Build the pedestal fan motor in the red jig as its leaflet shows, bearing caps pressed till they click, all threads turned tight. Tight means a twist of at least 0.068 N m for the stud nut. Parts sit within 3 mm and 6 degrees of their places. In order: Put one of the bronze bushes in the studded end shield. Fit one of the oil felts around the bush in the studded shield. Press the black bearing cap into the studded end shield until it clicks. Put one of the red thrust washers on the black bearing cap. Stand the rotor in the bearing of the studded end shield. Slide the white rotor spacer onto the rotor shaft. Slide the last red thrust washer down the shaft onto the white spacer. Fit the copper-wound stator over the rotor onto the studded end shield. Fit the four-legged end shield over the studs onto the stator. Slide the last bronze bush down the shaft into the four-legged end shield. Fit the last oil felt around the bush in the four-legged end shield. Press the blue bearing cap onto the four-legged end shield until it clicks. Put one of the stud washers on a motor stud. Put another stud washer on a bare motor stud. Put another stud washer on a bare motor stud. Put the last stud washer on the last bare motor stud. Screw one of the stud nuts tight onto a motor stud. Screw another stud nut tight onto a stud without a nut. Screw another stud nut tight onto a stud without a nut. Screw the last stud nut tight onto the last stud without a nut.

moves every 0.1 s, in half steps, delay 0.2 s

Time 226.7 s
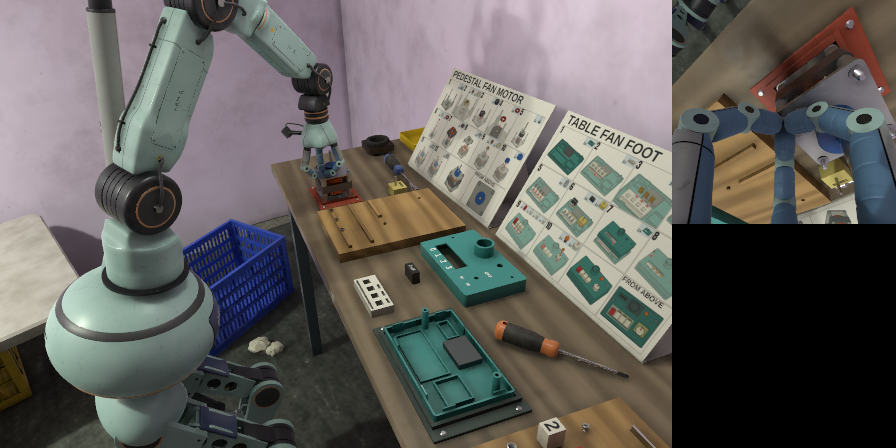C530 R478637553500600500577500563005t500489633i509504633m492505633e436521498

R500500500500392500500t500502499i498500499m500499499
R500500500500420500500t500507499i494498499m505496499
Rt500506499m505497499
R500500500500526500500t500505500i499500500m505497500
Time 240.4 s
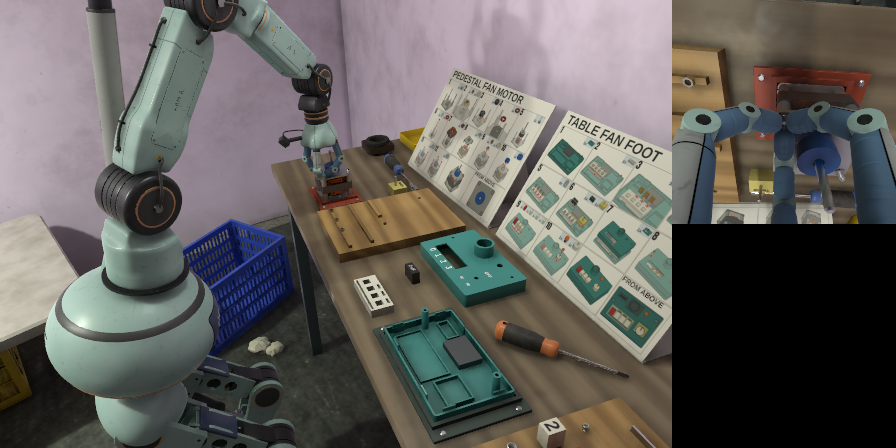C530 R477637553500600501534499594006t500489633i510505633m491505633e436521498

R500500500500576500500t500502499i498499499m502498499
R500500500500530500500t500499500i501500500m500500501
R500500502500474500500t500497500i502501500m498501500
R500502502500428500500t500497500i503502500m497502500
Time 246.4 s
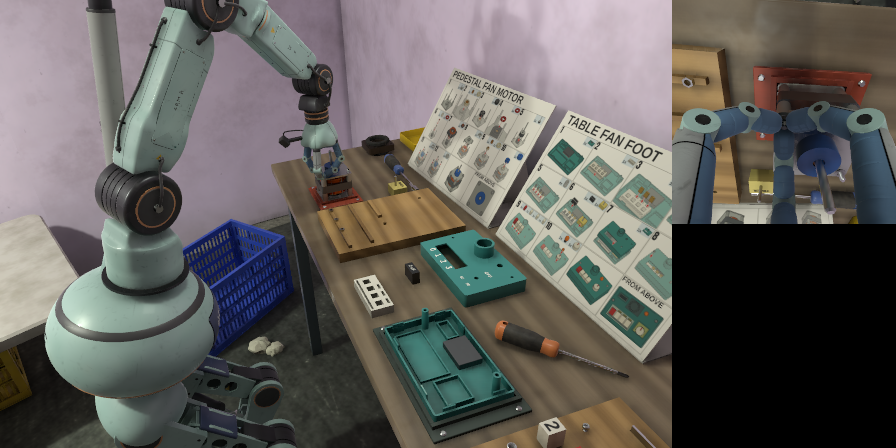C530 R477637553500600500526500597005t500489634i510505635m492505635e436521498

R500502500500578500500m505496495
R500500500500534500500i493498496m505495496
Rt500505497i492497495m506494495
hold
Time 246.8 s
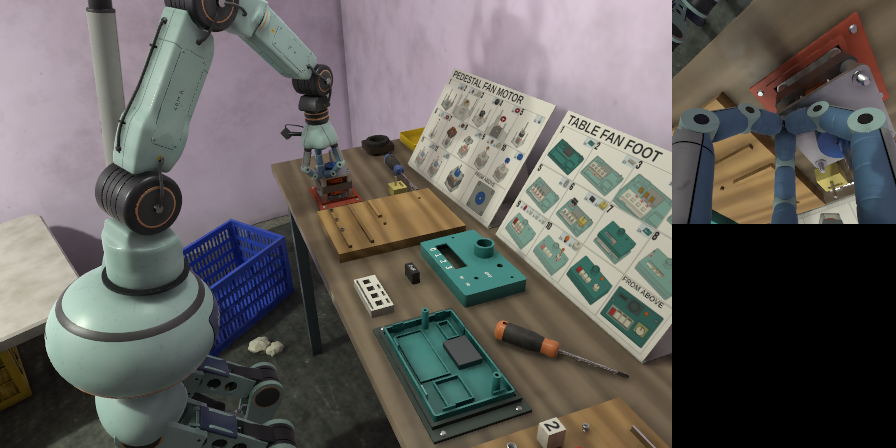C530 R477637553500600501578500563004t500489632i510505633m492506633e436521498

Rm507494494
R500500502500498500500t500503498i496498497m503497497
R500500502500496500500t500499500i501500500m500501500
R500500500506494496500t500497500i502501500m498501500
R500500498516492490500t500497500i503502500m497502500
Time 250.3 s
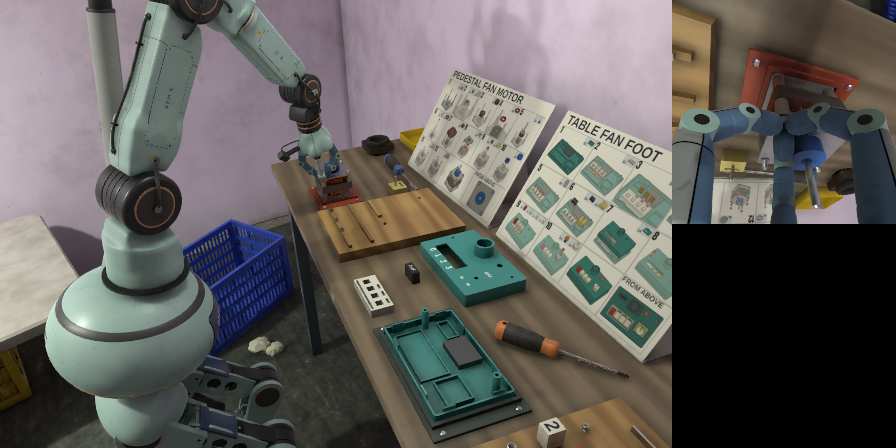C530 R477637553511597520492481598005t500490632i509505633m491505633e432516491

Ri487492489m513492489
R500500500500502502500
R500500500500506502500t500510493i486491488m514492488
R500500500502512502500
R500500500502516504500t500511492i485490487m516491487
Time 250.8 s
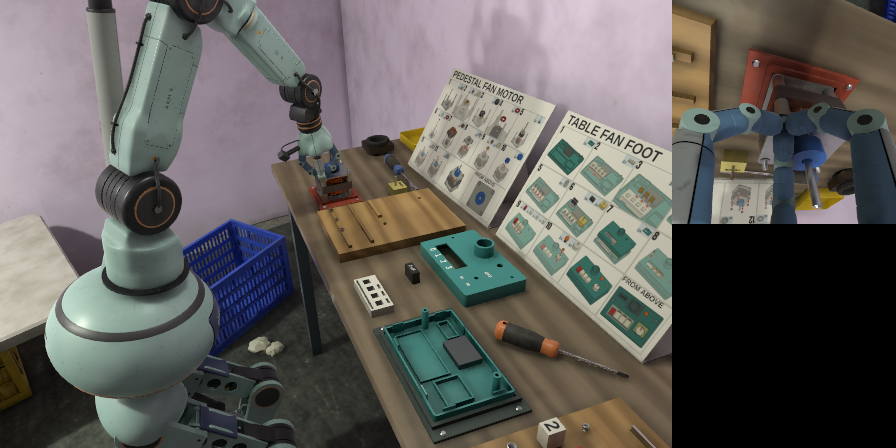C530 R477637553510598519493481598004t500490632i509505633m491505633e432516491

R502500500502522504500
R500500500502530506500i486490487m515491487
R500502500504536506500i485490486
R500502500504538508500i486491487
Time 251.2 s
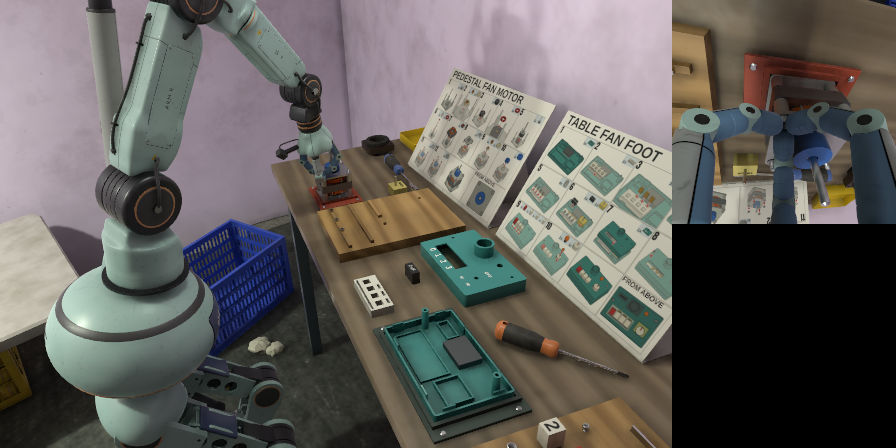C530 R477637553510598519508480598004t500490632i509505633m491505633e432516491

R500502500504540508500i485490486
R500502500506544508500i486491487
R500502500506546508500t500512491i484490485m516490486
R500502500506546510500t500514490i482489483m518489484
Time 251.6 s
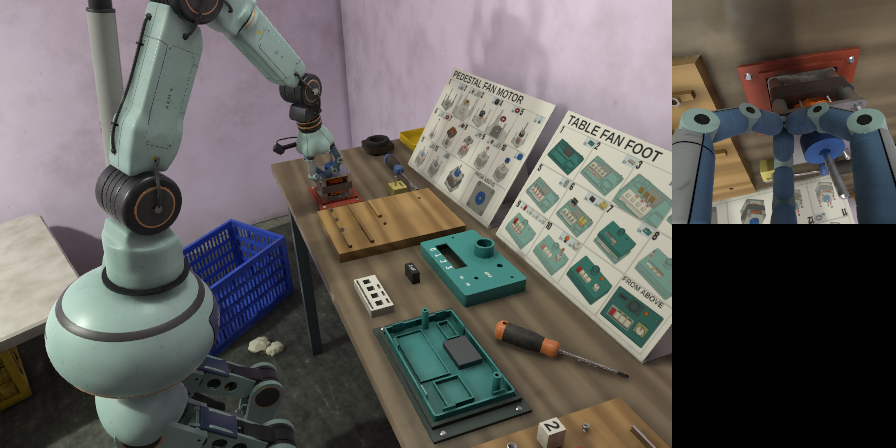C530 R477637553511598519537478590004t500490632i509505633m491505633e432516491

R500502502504546510500t500515488i480488480m519488482
R500502502504546510500
R500502500506546508500
R500502500506546508500
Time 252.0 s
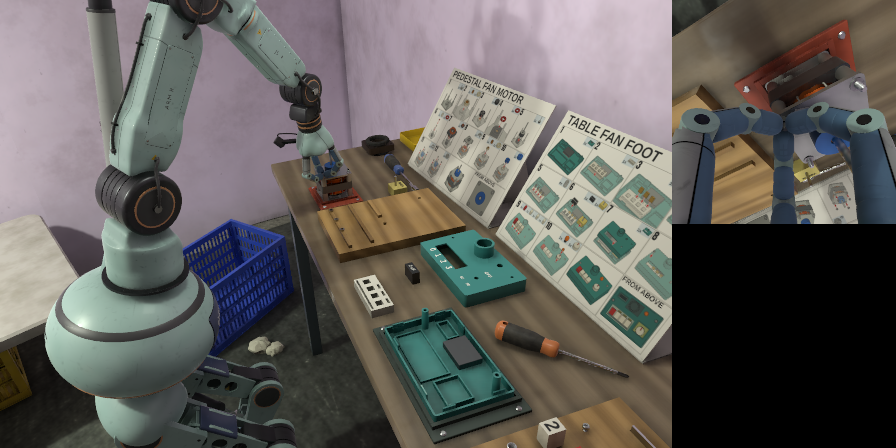C530 R477637553510598519567479571004t500490632i509505633m491505632e432516491

R500502500504534506500
R500500502502516504500
hold
hold
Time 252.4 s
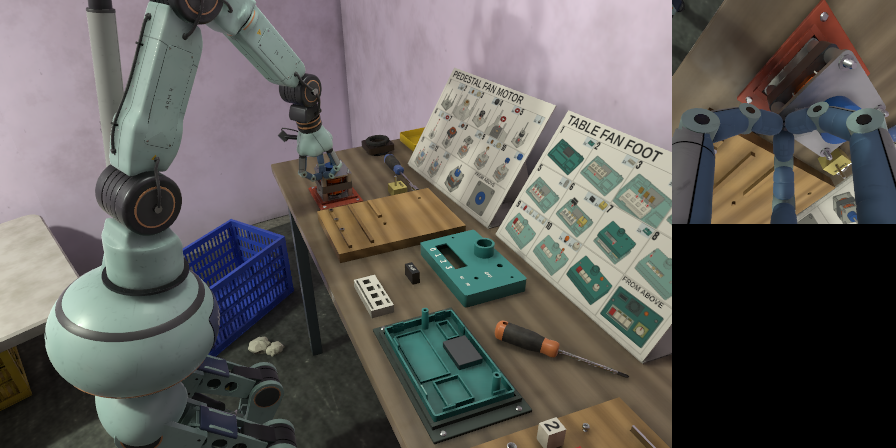C530 R477637553511598519585481549004t500490633i509505633m491505632e432516491

R500502500500496498500t500511492i485491487m514492489
R502502500498488498500t500503498i495497497m505497497
R502502500496458492500t500499500i501501500m499501500
R500502500492424486500t500496500i503502500m497502500
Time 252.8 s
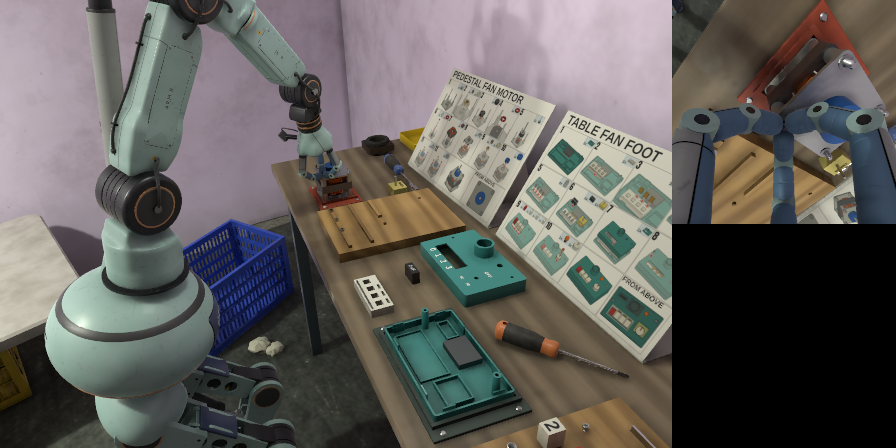C530 R477637553511598519584481550004t500490633i509505633m491505632e432516491

R500502500490408482500i504502500
R500500500490406482500i503501500
R500500500490406482500
R500500500492414484500
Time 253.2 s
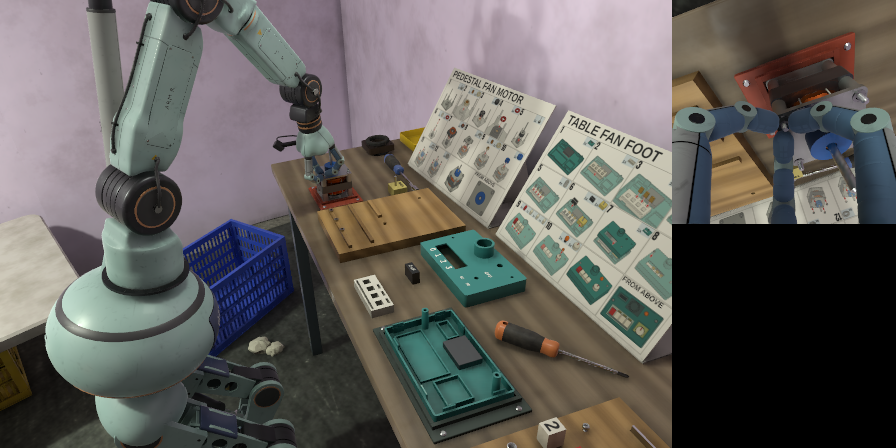C530 R478637553510598519542478588011t500486633i512507633m489506632e432516491

R500500500494448490500i500500499
R500500500498482496500
hold
R500500500500500500500t500505500i495498500m504498500
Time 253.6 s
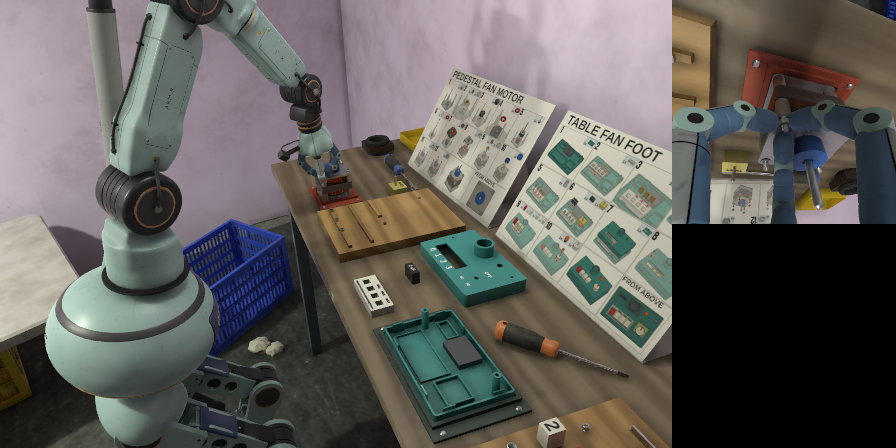C530 R478637553510598519492481598012t500486633i512507633m488506632e432516491

Ri496498500
Rt500505500i496498500m504498500
Rt500505500i500500499m505498500
Rt500503497i495497496m505498496
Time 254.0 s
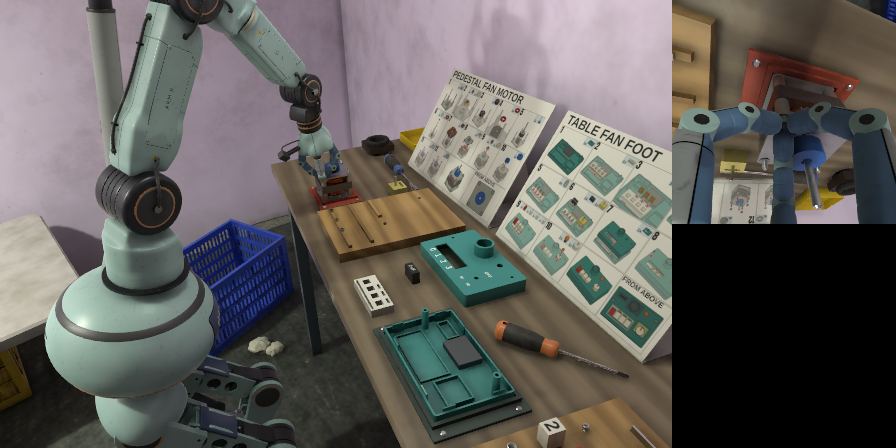C530 R477637553510598519492481598005t500490633i510506633m491505633e432516491

hold
hold
Rt500503497i494496496m505497495
Rt500504497m506497495
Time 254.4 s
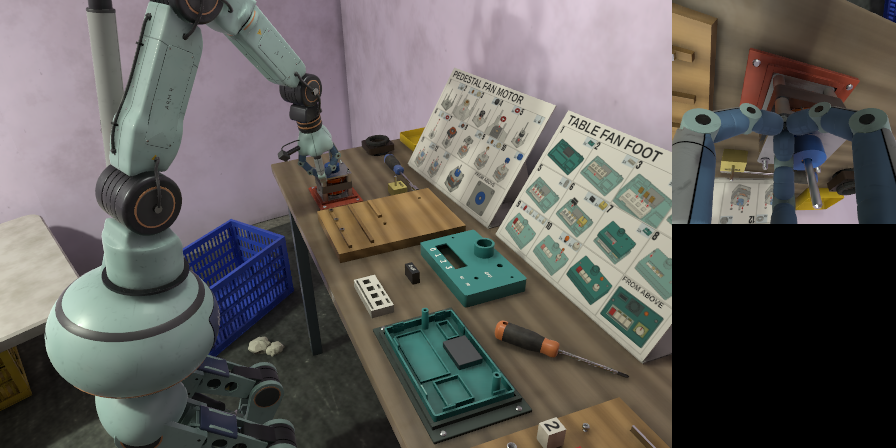C530 R477637553510598519492481598005t500490632i510506632m491505633e432516491

Ri493496496m507496495
Rt500505497i492496495m508496494
hold
Rt500506496i491495494m509495492
hold
Rt500507495i489494493m511494491
hold
Rt500508495i488493492m512493490
hold
Rt500509494i487493491m513493489
Rt500510493i486492490m514492487
R500502500500504500500
R500502500502508502500i485492489m515492486
R500502500502512502500t500511492i484491488m516491485
R500502500502518504500i484491487
R500500500502526506500t500512491i483491486m517490483
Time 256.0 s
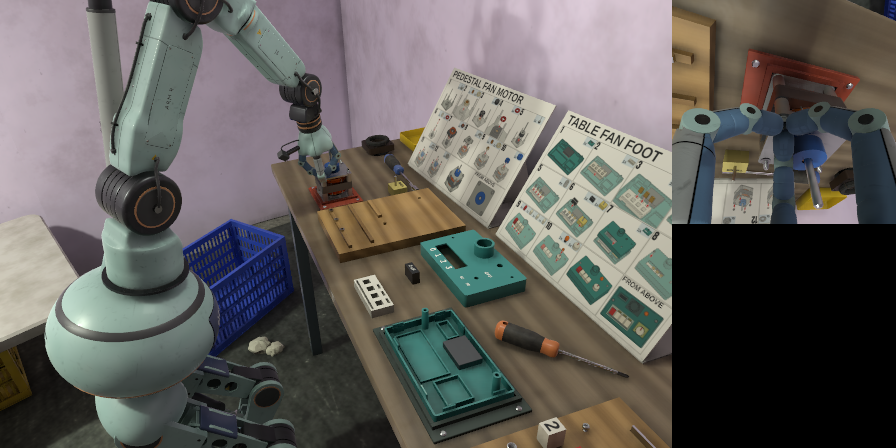C530 R477637553510598520496481598004t500490632i510506632m491505633e432516491

R500502500502532506500
R500502500502526504500t500513490i482490485m518489482
R500500500502518504500i481490484m519489481
R500500502502516502500t500514489
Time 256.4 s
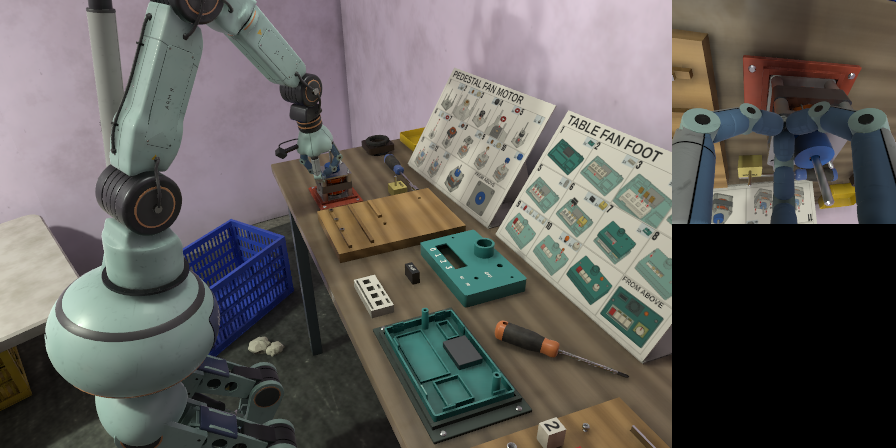C530 R477637553510598519513480597005t500490632i510506633m491505633e432516491

R500502500502514502500i480489483m520488480
R500502500502514502500
R500502502502514502500
R500502502502514504500
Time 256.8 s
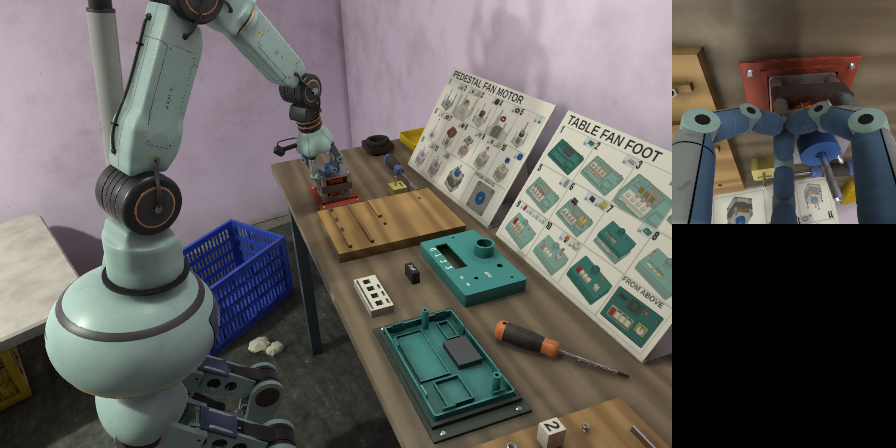C530 R477637553510598519525479594005t500490632i510505633m492505633e432516491

R500500500500496500500
hold
hold
hold
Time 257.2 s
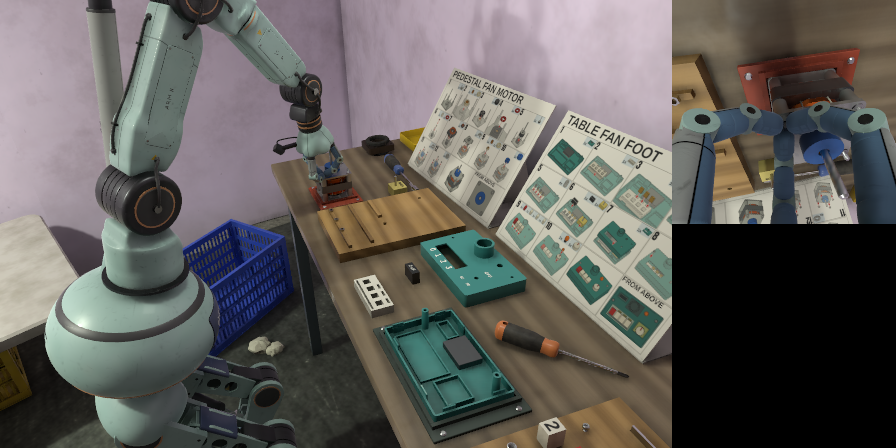C530 R477637553510598519530478593004t500490632i510505633m491505633e432516491

hold
Rt500508494i488494491m512493490
R500498500t500501499i499499499m501499499
Rt500498500i502501500m498501500
R500494500t500499500i501501500m499501500
R500482500t500497500i503502500m497502500
R500474496t500495500i504502500m495503500
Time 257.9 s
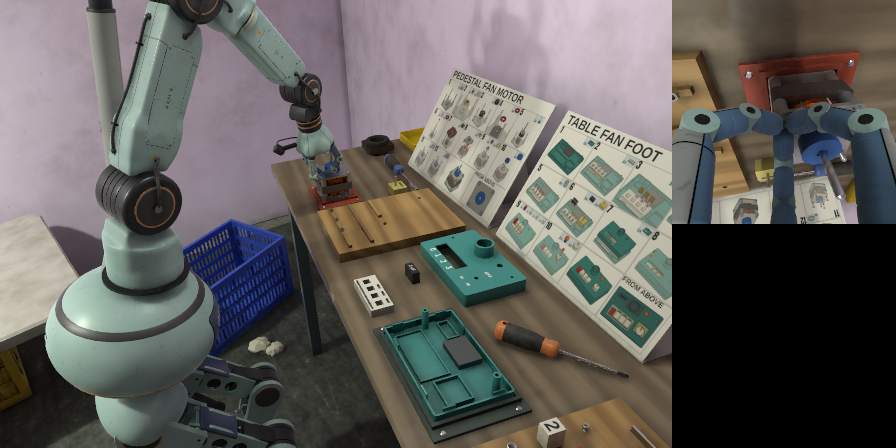C530 R477637553510598519528478593006t500489632i510505633m491505633e431516491

R504474480496492500500t500495500
R511482458494484502500m497502500
R515492434492478502500i501501500
R519500414488474502500
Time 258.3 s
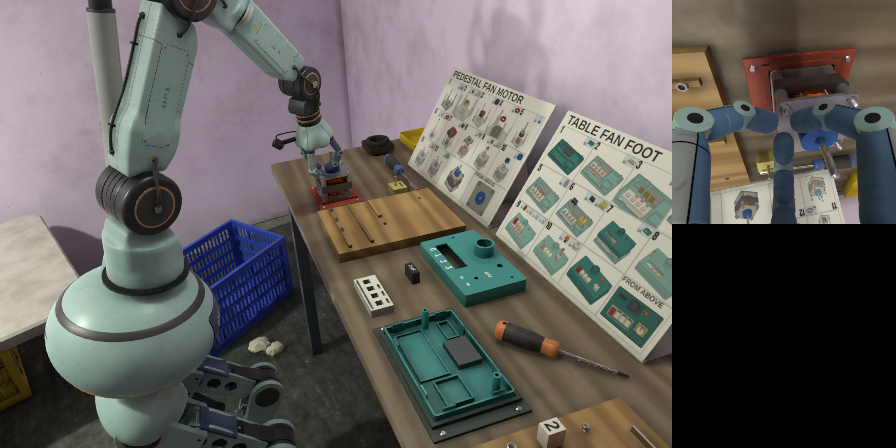C530 R478632551510598519526479594014t500485632i513507633m487507633e429515488

R521506406488470502500
R521512402486468502500
R521514402486470502500
R521514402486470504500
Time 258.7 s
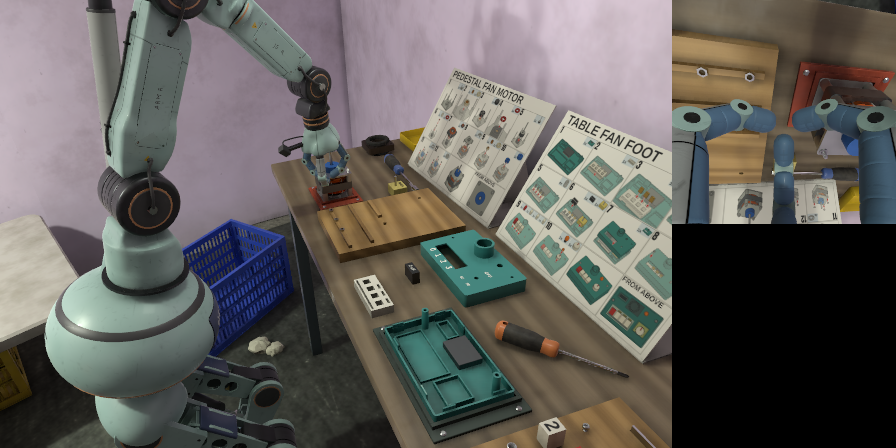C530 R481632533505599513507486599017t500484632i514508633m486508633e428513482

R519516410488472502500
R517518420488474502500
R513518442490480502500
R508514466494488500500
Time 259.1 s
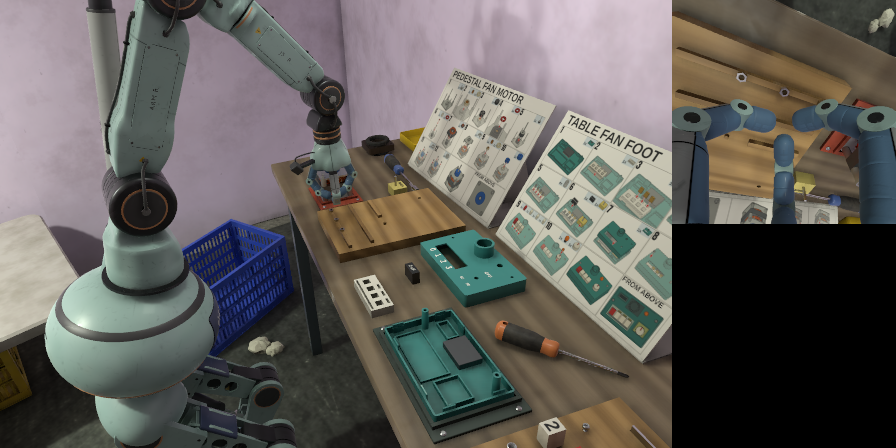C530 R486635512501600505485495599017t500484632i514508633m486508633e430513479

R504508484496494500500
hold
hold
hold
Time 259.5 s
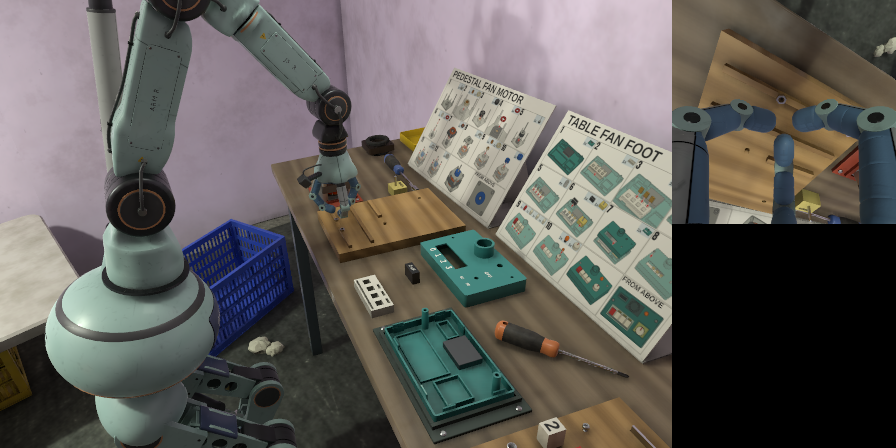C530 R488638503500600501475499597017t500484632i514508633m486508633e432513478

R500516500
R502532500
R502542500
R502546500500500498500
